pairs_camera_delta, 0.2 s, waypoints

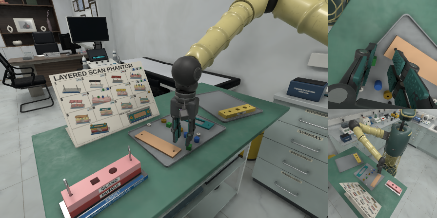R 68 97 595, 1 89 45, -91 -18 38, 32. Camera 431, -2 -90 -44

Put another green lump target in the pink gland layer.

position x=+23 y=+8 z=+20 rotation rx=+0.2 ry=-1.5 rz=-1.5
